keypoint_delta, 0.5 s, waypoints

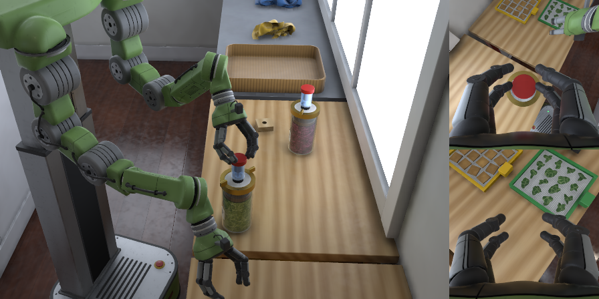R 13 999 755, 38 78 -50, -80 0 -60, 60, tips 18 -38 147, 18 38 147, -18 38 147, -18 -38 147. L 44 838 1069, 28 77 -58, -90 0 -44, 35, tips 18 26 147, 18 -25 147, -18 -28 147, -18 28 147. Base. Camera 1111, 0 61 80, 100 0 0

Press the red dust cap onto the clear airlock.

R500500500503501502496501497t500499499i500500500m500500500r500500500 L500498500480499490518500510t500510500i500489500m500519492r500481492 B500500500
